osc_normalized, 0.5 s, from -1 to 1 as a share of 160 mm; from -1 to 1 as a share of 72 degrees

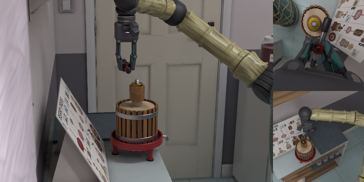R 681 -297 320, 1 0 -100, 95 -30 1, 31. Camera 1325 1150 685, -41 -87 -28, -90 43 1

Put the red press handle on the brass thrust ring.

[-0.019, 0.157, 0.000, 0.000, 0.000, 0.000, 1.00]
